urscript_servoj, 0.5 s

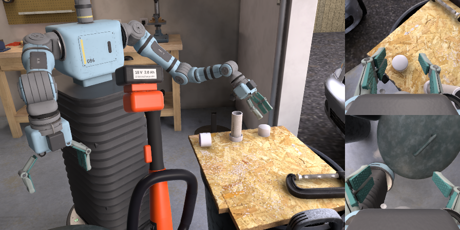R joints 68 21 46 9 -115 -16, 521 -387 926, 0 0 -100, 0 -100 0, 120. L joints 32 32 74 29 -63 0, 585 443 846, 70 11 -71, 15 -99 0, 70. Torso joints 287. Camera 1132 -566 1333, -68 62 -41, 69 72 -4
servoj([1.1893, 0.3749, 0.8036, 0.1515, -2.0120, -0.2846]) # right
rq_move(0) # right
servoj([0.5509, 0.5656, 1.2937, 0.5037, -1.0970, -0.0026]) # left
rq_move(105) # left
set_torso([0.287])

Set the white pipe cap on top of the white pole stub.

servoj([1.1902, 0.3746, 0.8011, 0.1509, -2.0114, -0.2849]) # right
servoj([0.5697, 0.5497, 1.2066, 0.4897, -1.0541, -0.0271]) # left
